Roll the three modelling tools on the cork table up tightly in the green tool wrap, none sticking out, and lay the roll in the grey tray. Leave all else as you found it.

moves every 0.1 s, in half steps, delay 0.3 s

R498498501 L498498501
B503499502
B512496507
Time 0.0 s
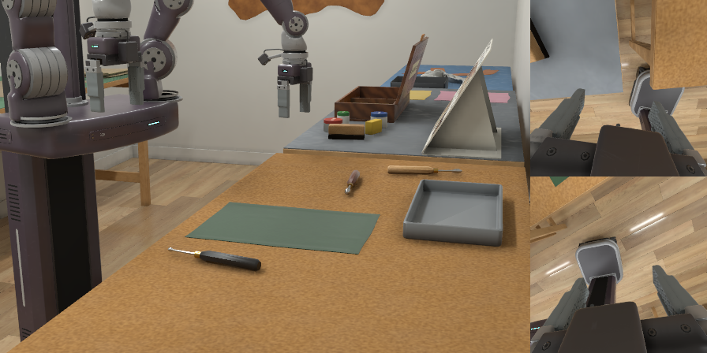C514 R430552598500600500444500417094e386461639 L520579728500600500444500417094e471471727

B523492514
B535488521
B545484527
B552482532
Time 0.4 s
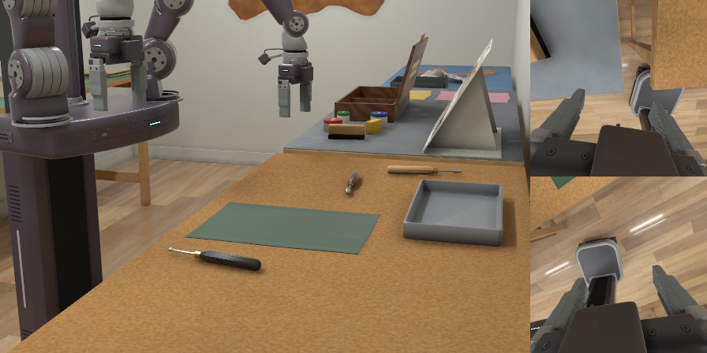C514 R432551597500600499446499416094e388461637 L521578728500600500445500416094e472471726

B557481535
B559480536
B560480537
B558481535
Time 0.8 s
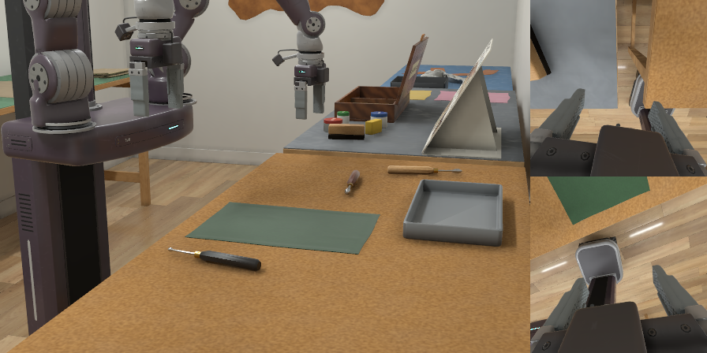C514 R455552582500600500453500412094e404461622 L531579721500600500453500412094e481472717

B553482532
B546485528
B537488523
B527491517
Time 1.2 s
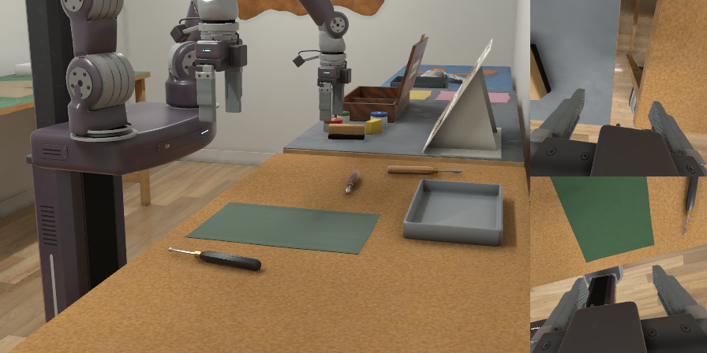C514 R484552569499600500463500407094e429461602 L545579715500600500462500407094e495471705

B516494510
hold
hold
hold
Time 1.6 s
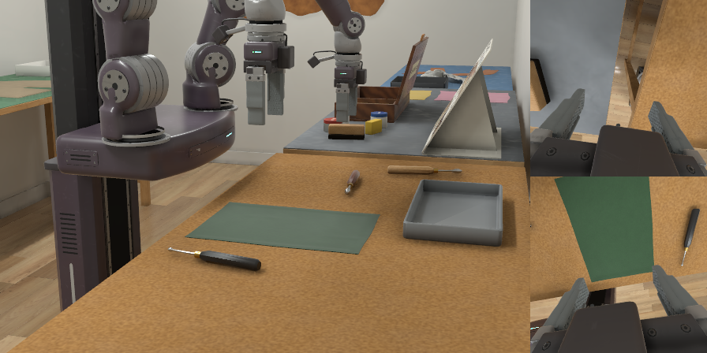C514 R502552563499600500469500405094e446461592 L553579713500600500469500405094e505471699

R500500500
hold
hold
hold
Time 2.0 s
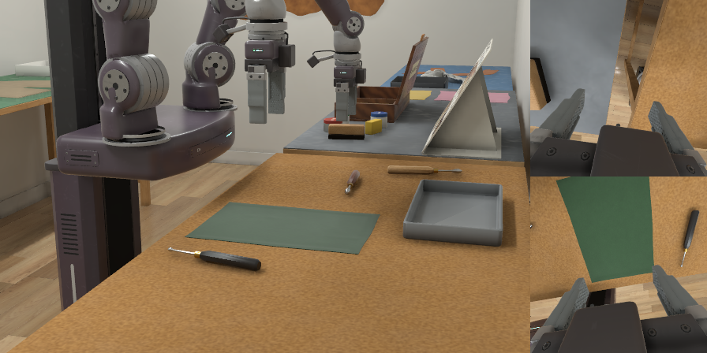C514 R501552563500600500469500405094e448461591 L553578713500600500469500405094e506471698

hold
R491510484500502500460 L496500480500512500460
R486526465500504500460 L496506455500524500460
R478546440502506499463 L494510424500540500460
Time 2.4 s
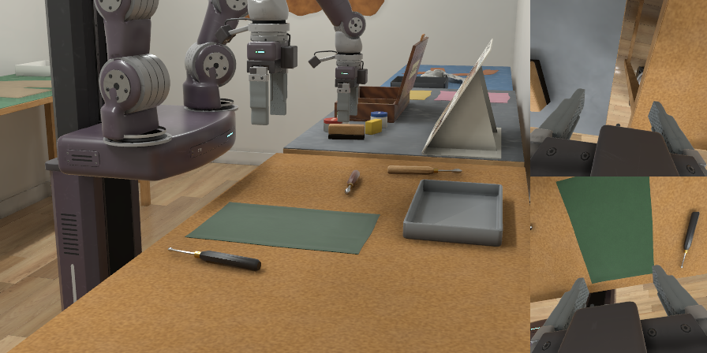C514 R502552563499600500469500405094e448461591 L553579713500600500469500405094e506471698

R472560421499508498500 L490512400500554500488
R466568408497510499500 L489514382500564500500
R461574401498510501500 L487516372498570501500
R462576397498510501500 L487518370498572501500
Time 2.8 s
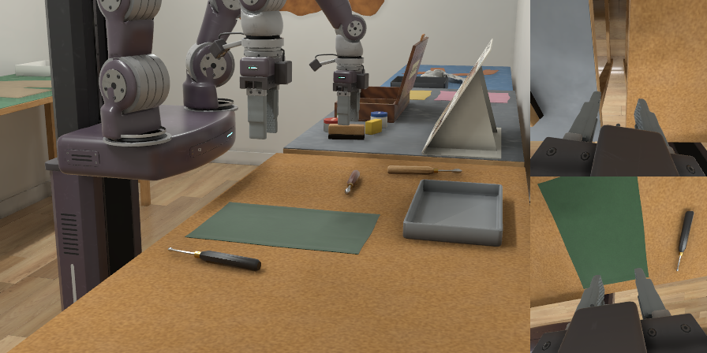C514 R499559553500600501466501406045e451462587 L553581701500600500448500415046e506471694

R463576399497510499500 L487520370498572501500
R463572407497510499500 L487518370497572499500
R466564416496510501500 L487516372496572499500
R474548435496508501500 L487516378496568501500
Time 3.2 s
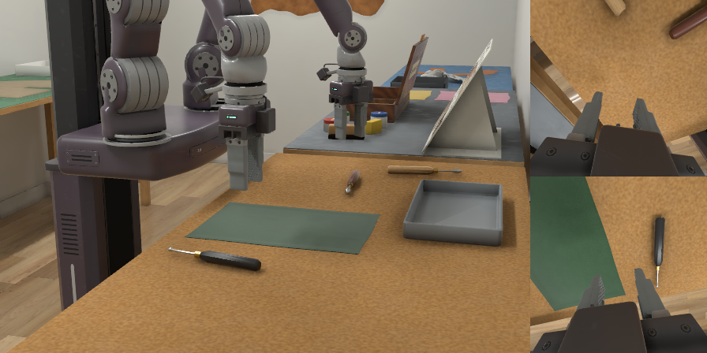C514 R491576532500600501459501409045e460468572 L550585673500600501412501452046e507472681

R481532456 L489516390498562501500
R491516478497502499500 L492512418498548501500
L495506447496532501500
L498502473496516499500
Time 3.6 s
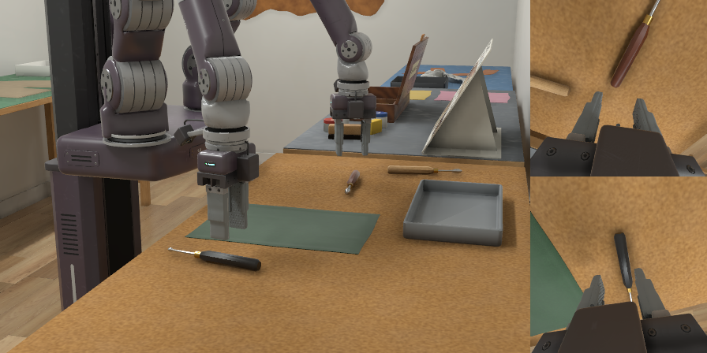C514 R485589516500600501453501412045e463477555 L548588646500600501400500503046e509475667

R499496503498500501500
hold
hold
R499498503
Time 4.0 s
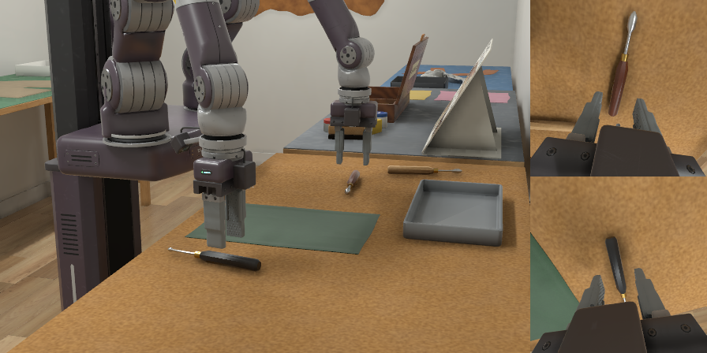C514 R485590514500600500453501412045e463479553 L547590635500600500403500523046e510478659

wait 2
L497498505
hold
L499498503
hold
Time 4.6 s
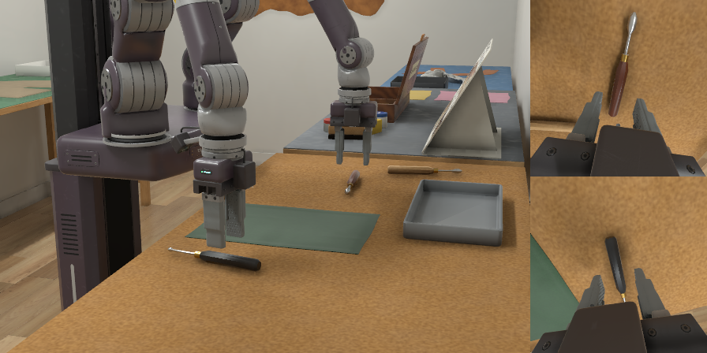C514 R485590514500600500453500412045e463479553 L547590635500600500403500523046e510478659

hold
R499500503500500500492 L499500503500500500492
R501504502 L498506501
R501508502 L500510500500502500500
R501508502 L500510500
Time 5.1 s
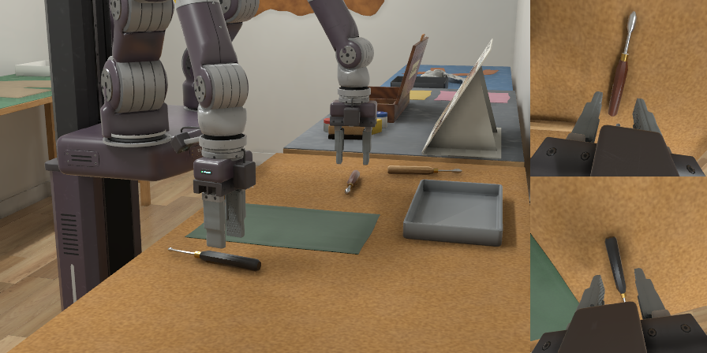C514 R485590514500600500453500412043e463479553 L547590636500600500403500523046e510478660

R499508503 L500510500500502500500
R499508503 L497508499500502500500
R499508503 L497508499500502500500
R501508502 L500510500
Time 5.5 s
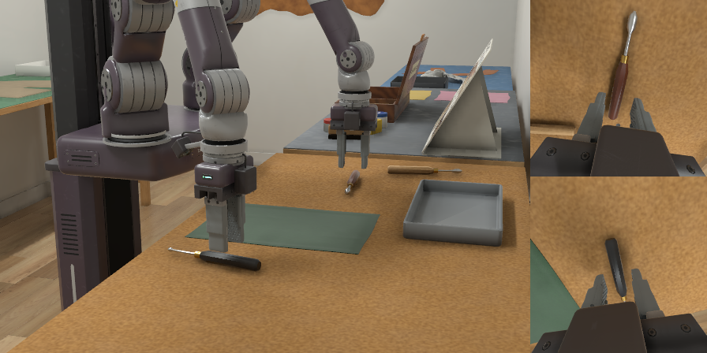C514 R485592514500600500453500412037e463480552 L547592635500600500403500524038e511479659

R501508502 L501510502
R499510503 L499510503
R499510503 L499510503
R499508503 L499510503
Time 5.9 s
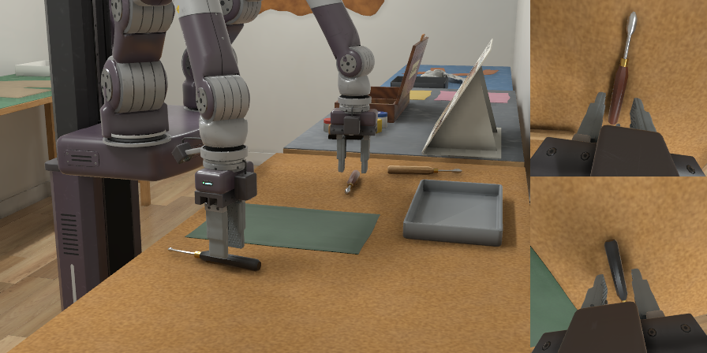C514 R485595514500600500453500412037e464482551 L547595635500600500403500525038e512481658

R499508503 L499510503
R499510503 L499510503
R499510503 L499510503
R499508503 L499510503
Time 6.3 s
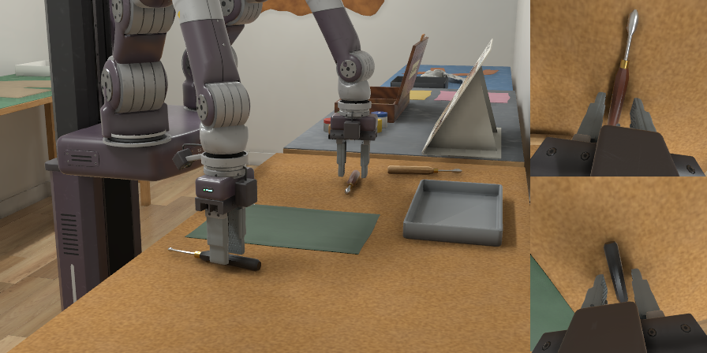C514 R485597514500600500453500412037e465483550 L547597635500600500403500525038e513482657

R499508503 L499510503
R499508503 L499510503
R499508503 L499510503
R499498503 L499496503
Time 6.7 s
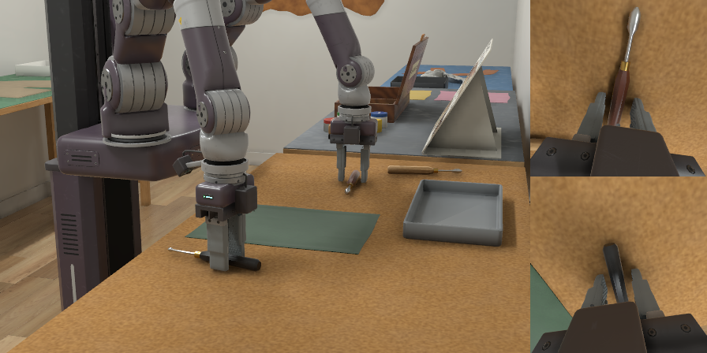C514 R485600514500600500453500412037e465484549 L547600635500600500403500525038e514484656

hold
L500496500
hold
hold
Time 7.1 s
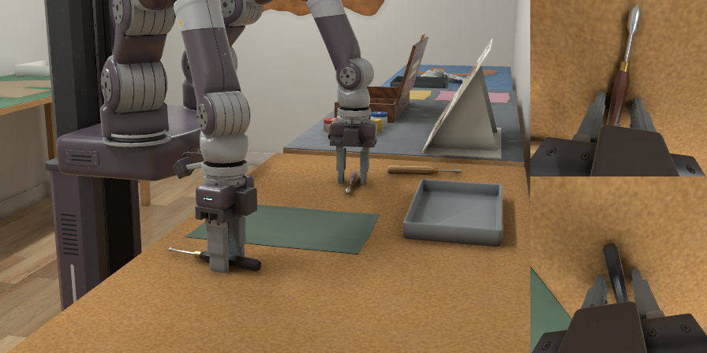C514 R485600514500600500453500412037e466485548 L547600635500600500403500525038e515484656

hold
R499496503500500500472 L499496503500500500472
R499494503
L499496503
hold
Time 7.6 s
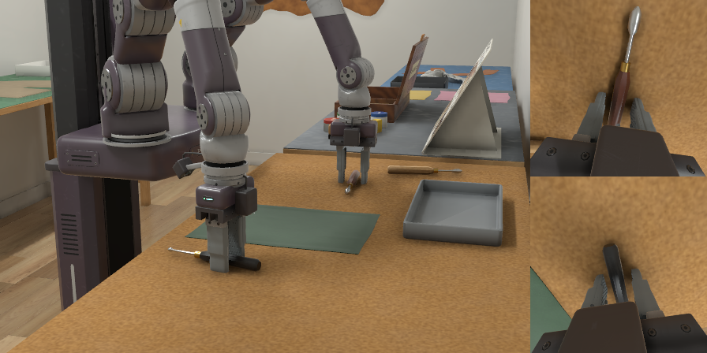C514 R485600514500600500453500412037e466485548 L547600635500600500403500525035e515484656

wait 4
R499496503
R497494503
hold
R499498503
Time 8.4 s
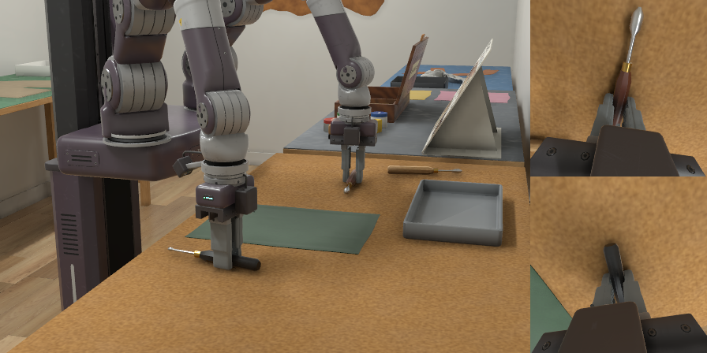C514 R485600514500600500453500412018e466485548 L547600635500600500403500525018e514484656

hold
R501496502
R499486503 L499488503
R499472503498498501500 L498474501
R499454503498496501500 L496456499
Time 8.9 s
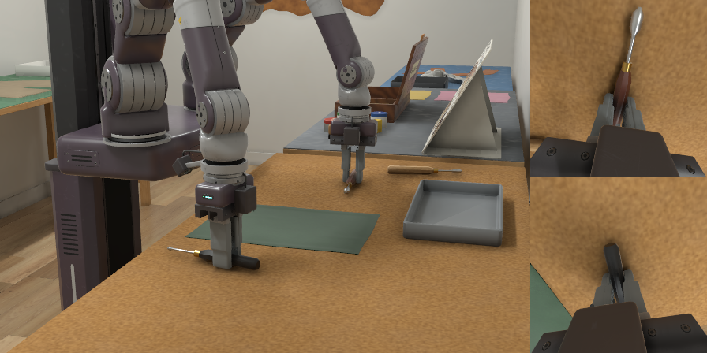C514 R485600514500600500453500412018e465484549 L547600635500600500403500525018e514484656

R499444504500490500500 L490446495498502501500
R494450508500470500500 L470450474
R490462509500450500500 L448462450500502500500
R486478509500438500500 L429478431
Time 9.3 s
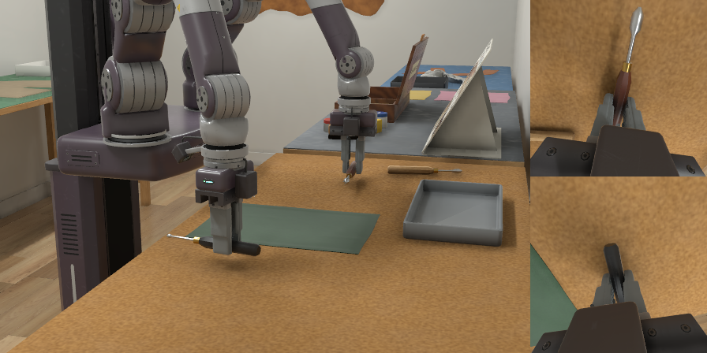C514 R485592514500600499455499411018e464481552 L547593634500600500403500525018e512481657

R485490511501430502500 L418492422
R485494513501426502500 L412498417499502503500
R485492513500426500500 L410498418499504503500
R485492513500426500500 L410498418
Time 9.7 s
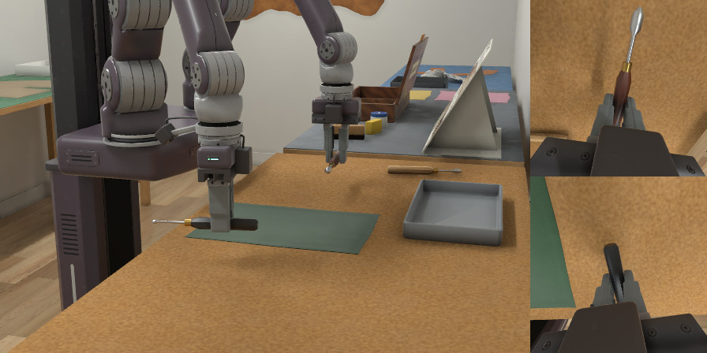C514 R483586516500600499492499400018e461476556 L535586622501600500404501526018e503476655

R483492514500426500500 L410498418498502501500
R483492514500424500500 L409498414
R483492514500422500500 L406498411498504501500
R483492512501426502500 L409498416
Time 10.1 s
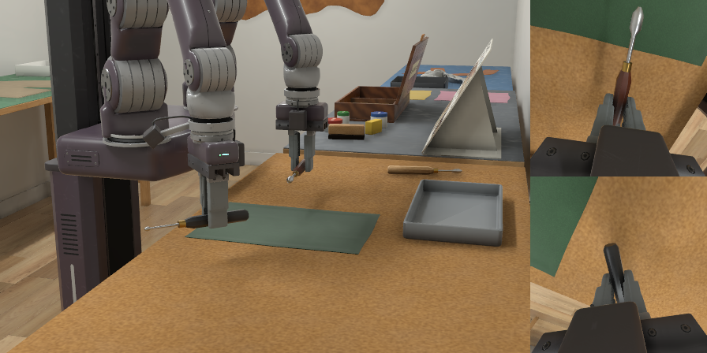C514 R480585518500600500547500412018e459474558 L515586604501600501404500528018e493476646

R485492511501434502500 L419500426497502503500
R490494509500450500500 L440500446
R494496508500468500500 L462498466
R497498505500486500500 L482498483
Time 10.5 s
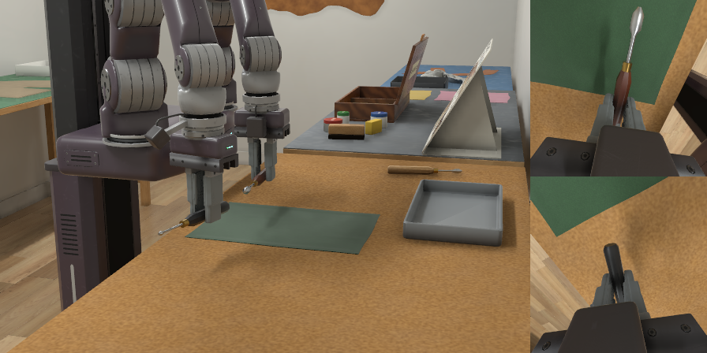C514 R476583520500600500587500451018e457473561 L496586585501600501405501530018e483480636

R499498503500496500500 L494500496
hold
hold
L499508503500502500500
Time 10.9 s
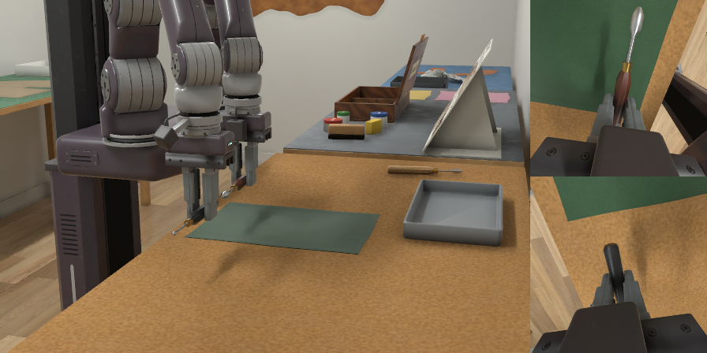C514 R475583521500600500595500470018e456472562 L489586578500600500405500530018e479483631

L498520501
L497534499499502498500
L497544497499502498500
L497542499500502500500
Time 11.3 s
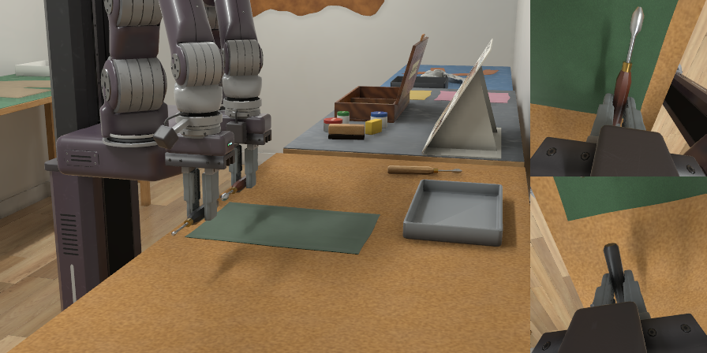C514 R475583521500600500595500470018e456472562 L489587578500600500405500531018e479484631

L500534500
L501524502
L499514503498500501510
L499506503500500500507
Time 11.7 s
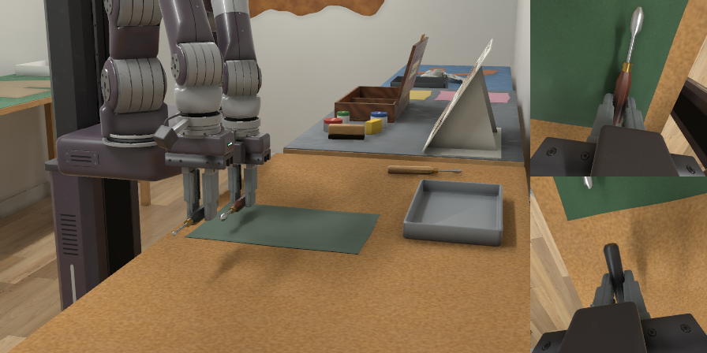C514 R475583521500600500595500470018e456472562 L489596578500600500405500532018e480489626

hold
hold
L499496503
L499488503
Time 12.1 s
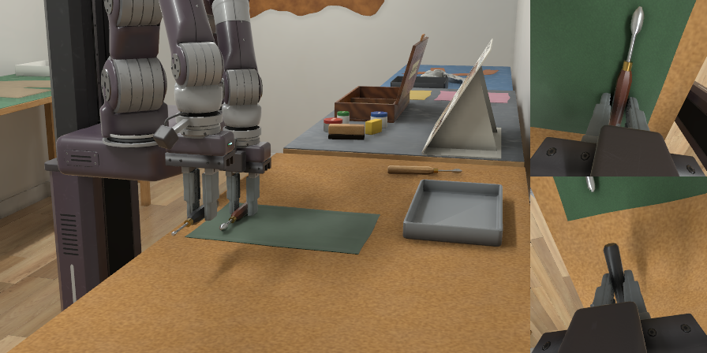C514 R475583521500600500595500470018e456472562 L489600578500600500405500532025e480491625

R500498506 L499476503
R506498519 L502462506
R514498535 L508452512500496500521
R525500563 L531456530500482500500
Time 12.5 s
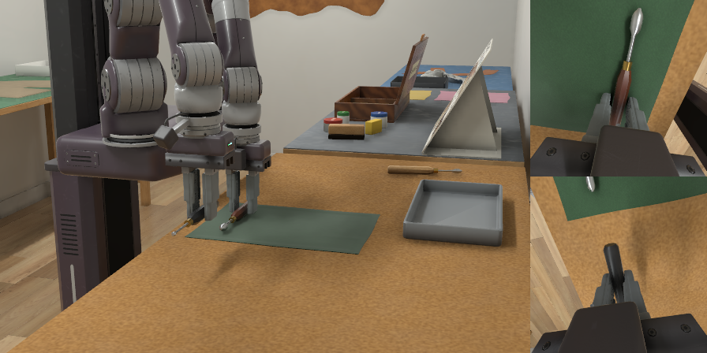C514 R475583521500600500595500470018e456472562 L489598578500600500405500532025e480490625

R536504589499500498500 L555468547500468500500
R544504603 L576484564500458500500
R547504611502502499500 L587496575500452500500
R546506613502502499500 L591500578500450500500
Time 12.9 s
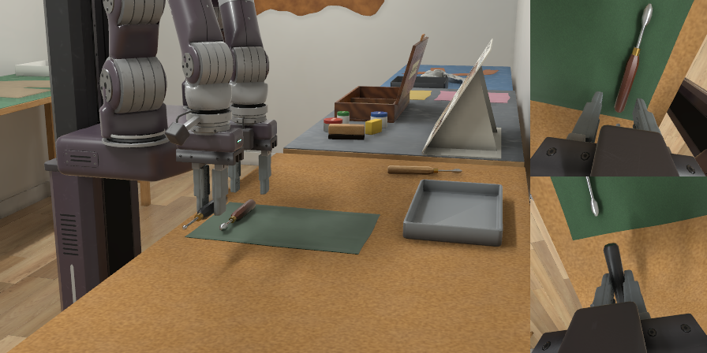C514 R479584531500600500595500470018e457471566 L494589582500600500403500524046e481484630

R545506612 L593500577501448497500
R543504606 L596500582501446497500
R539504599 L599500585501444497500
R529502577504502499500 L597500584502446499500
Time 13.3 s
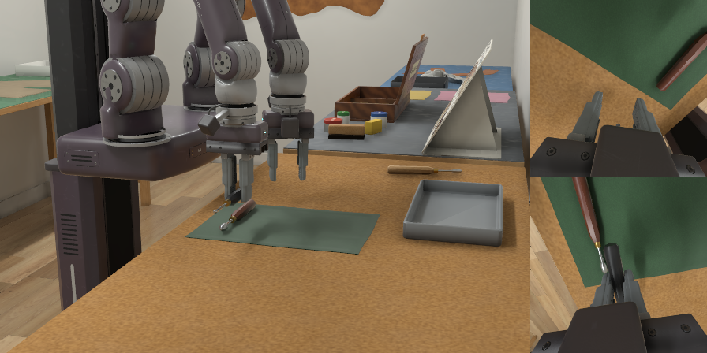C514 R489585555499600498595500469018e460469577 L513588597499600499401499488046e490480639

R518500549 L594500581502448499500
R508500525 L593500579501448497500
L593500577501448497500
L593500577501448497500
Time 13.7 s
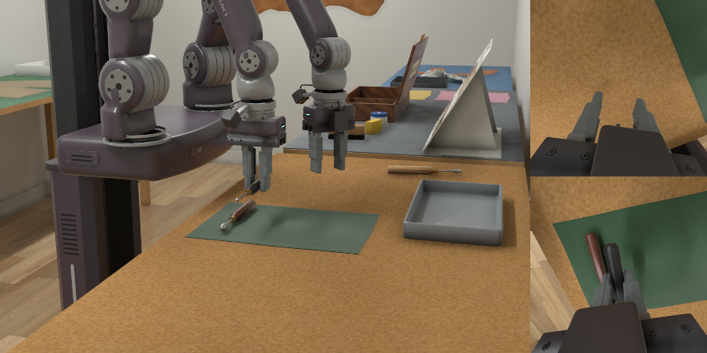C514 R497586573500600499595500468018e464468586 L534588615499600499414499449046e501479648

L593500579501448497500
L593500579502448499500
L593500579502448499500
L593500577501450497500
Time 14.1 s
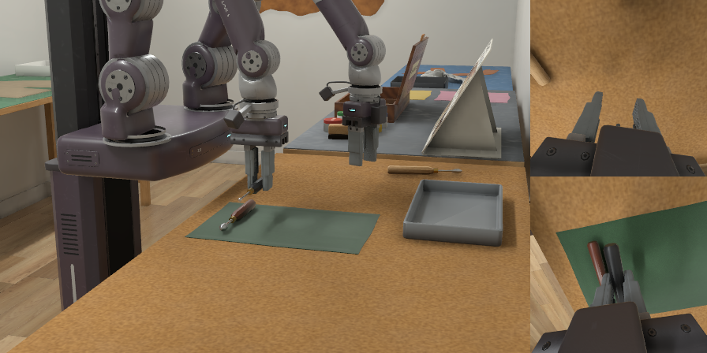C514 R498586575500600500595500468018e464468587 L554588631500600499440499420046e511481657

L589500574501452497500
L567500556501462497500
L541498535501476497500
L518498517
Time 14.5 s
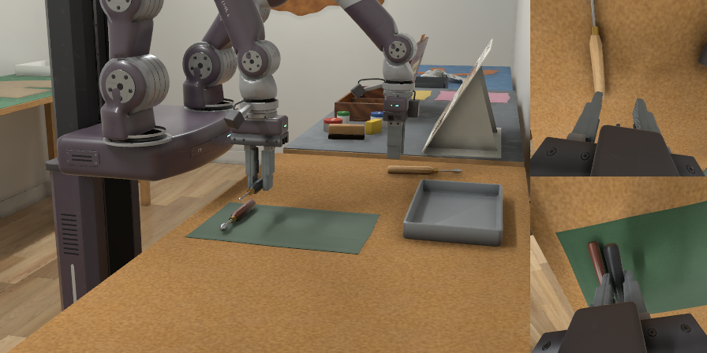C514 R498586575500600500595500468018e464468587 L574589648499600499474499403046e522486666

hold
hold
hold
L498498501500498500500
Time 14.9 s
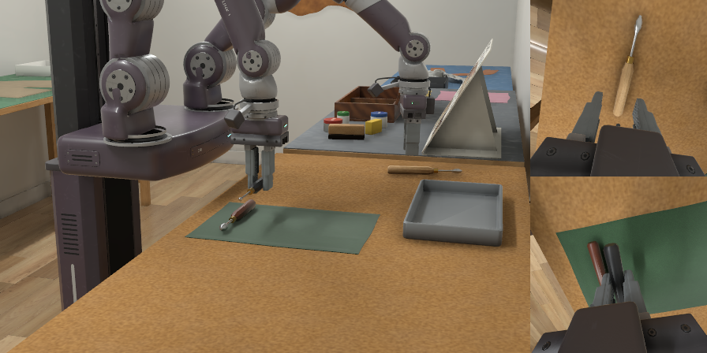C514 R498586575500600500595500468018e464468587 L582589655500600500489500401046e528490670

hold
hold
R499500498
hold
